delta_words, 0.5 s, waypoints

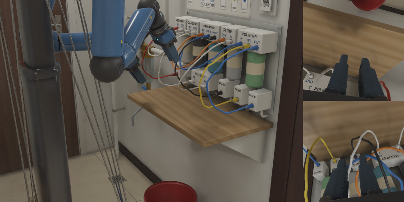R 80 334 1394, 42 86 29, -49 -5 87, 22. L -55 480 1598, 52 83 19, -49 10 86, 22. Base. Camera 590, -1 34 94, 100 2 0

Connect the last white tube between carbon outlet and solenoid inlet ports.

R left 3 down 19 near 29 tipnear 1 L left 24 up 4 near 16 tipnear 1 tipleft 3 B500500500
